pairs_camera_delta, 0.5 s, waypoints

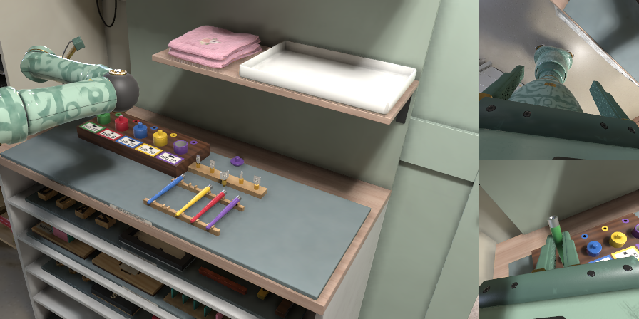R -384 -228 1369, 60 7 80, 72 38 -57, 12. L -689 -242 1100, -5 85 52, 99 10 -7, 110. Base. Camera 1609, 5 -85 -52

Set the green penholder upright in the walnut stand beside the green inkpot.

R: position x=-25 y=-41 z=+75 rotation rx=+13.7 ry=+9.8 rz=-10.0 grip=-12 | L: position x=+0 y=+0 z=+0 | base forward=+0 left=+0 turn_left=+0.0
